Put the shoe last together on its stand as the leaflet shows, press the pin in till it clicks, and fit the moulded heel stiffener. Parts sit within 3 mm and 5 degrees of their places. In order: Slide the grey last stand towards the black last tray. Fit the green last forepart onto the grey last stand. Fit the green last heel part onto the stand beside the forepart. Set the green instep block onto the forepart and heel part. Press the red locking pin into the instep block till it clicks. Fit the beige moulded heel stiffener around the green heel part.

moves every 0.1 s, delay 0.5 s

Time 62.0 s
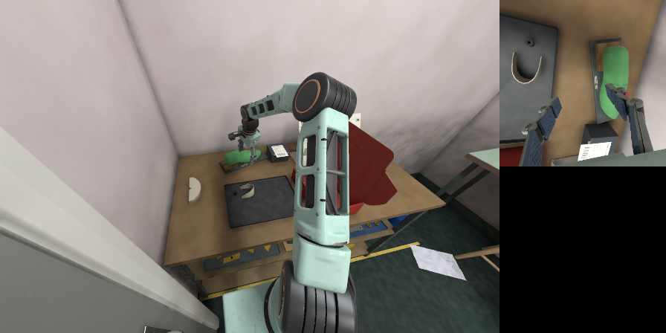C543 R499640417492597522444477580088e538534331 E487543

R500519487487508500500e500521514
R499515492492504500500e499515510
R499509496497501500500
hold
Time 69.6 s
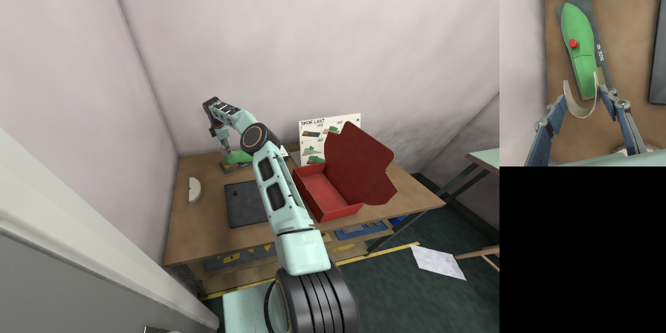C543 R468641441510595529548521415063e510570347 E487543

R502526501
R501523501
R501518501
R503513501
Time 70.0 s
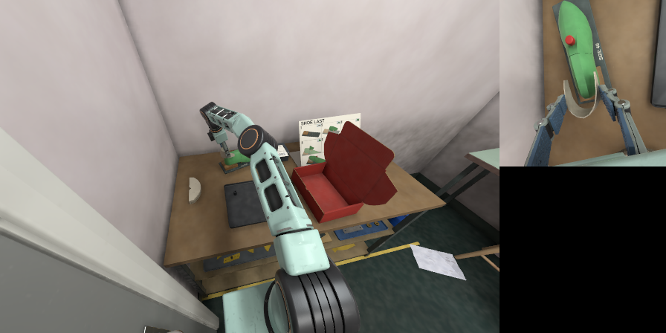C543 R466647440514594530548521415063e508571347 E487543

R505507502
R506505503
R506503503
R504502503
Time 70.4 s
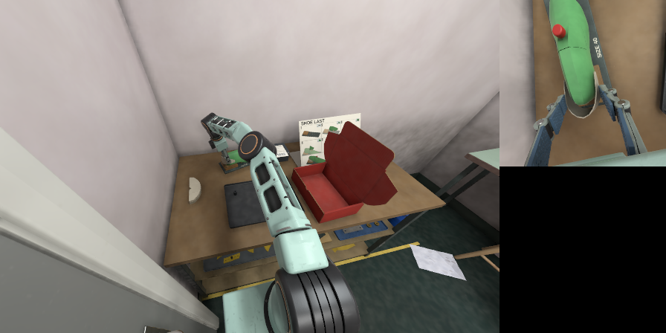C543 R467659440514594531547521414063e508577348 E487543

R502501502
R501501500
R501501500
R501501500500500500506
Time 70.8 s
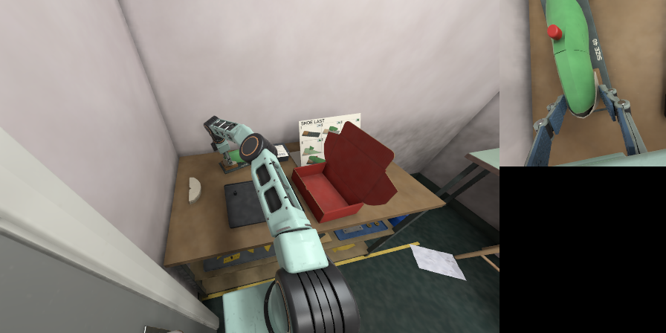C543 R469662441514594531547521414063e508579349 E487543

hold
hold
hold
hold
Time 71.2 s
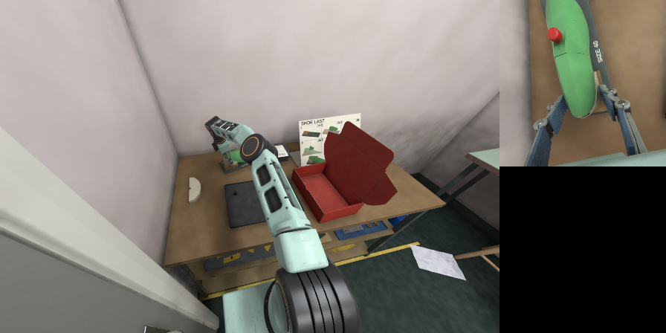C543 R470662442514594531547521415064e509580349 E487543

R500501500500500500516
R500500500
hold
hold
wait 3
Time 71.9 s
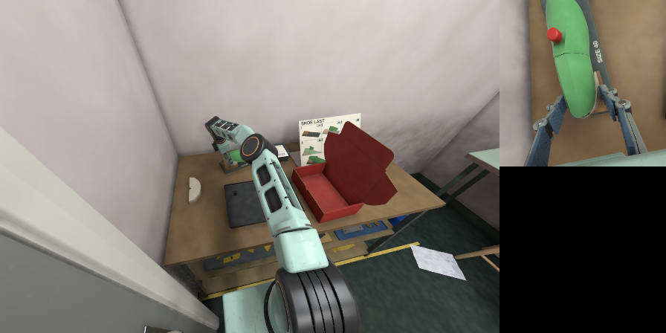C543 R470662442514594531548521415068e509580349 E487543

R500488500
R500475500
R500463500
R502457499501499502500
R508458498505499505500e534460495
R516465494508499507500e550455492
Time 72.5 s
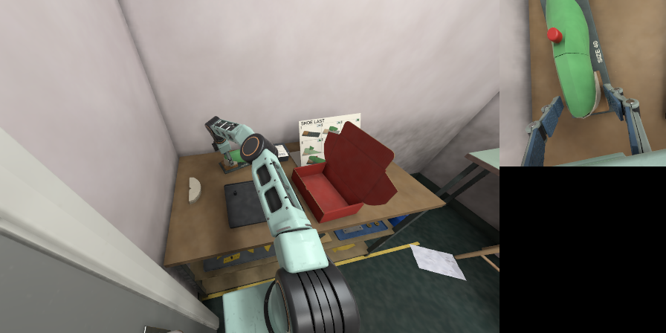C543 R470662442514594531547521415080e509580349 E487543

R517471493508498508500
R514476493507498508500
R510481495505499506500
R508484497504499504500
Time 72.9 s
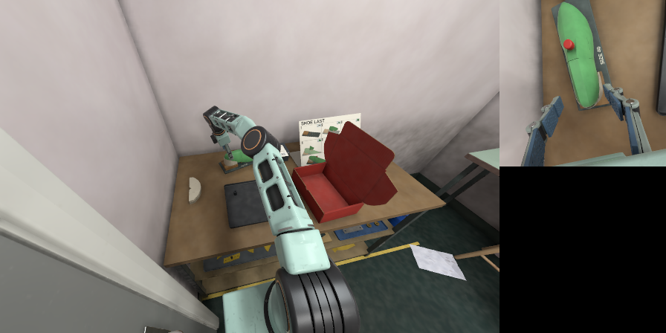C543 R470648441513594532548522415080e512570348 E487543

R504491499
hold
R500500500
hold
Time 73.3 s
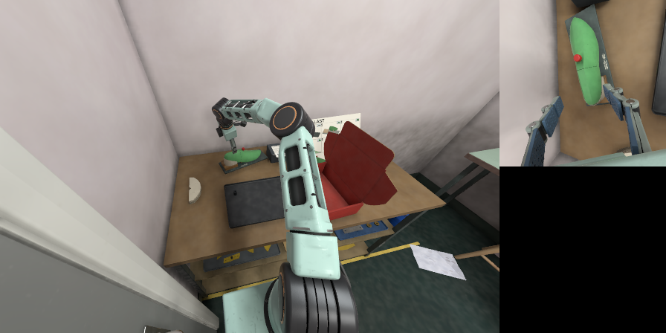C543 R477635439502590543546538420080e531553343 E487543

hold
hold
hold
hold
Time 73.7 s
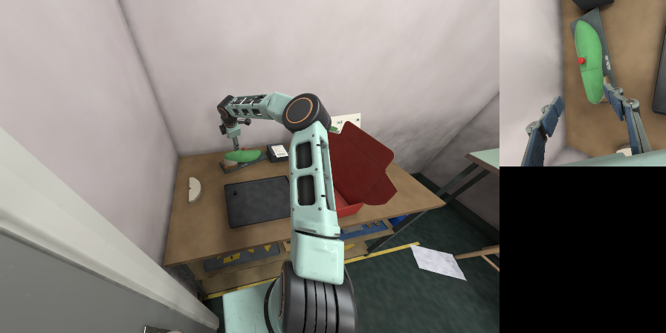C543 R479631438498589546546542422080e536548340 E487543

hold
hold
hold
hold
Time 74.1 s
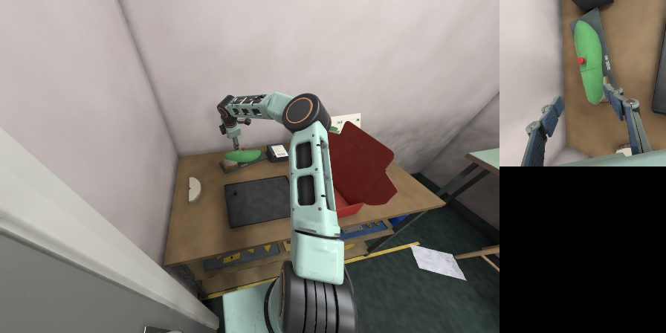C543 R479631438498589546546542422080e536548340 E487543

hold
hold
hold
hold
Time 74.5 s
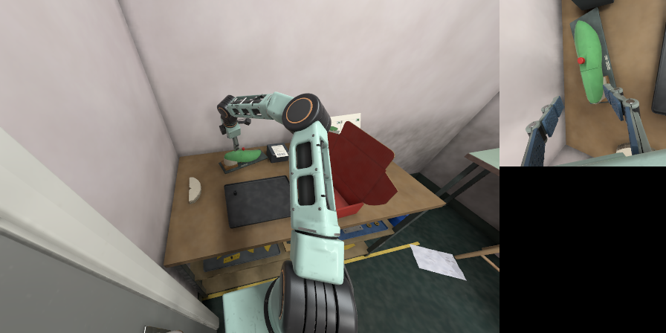C543 R479631438498589546546542422080e536548340 E487543

done
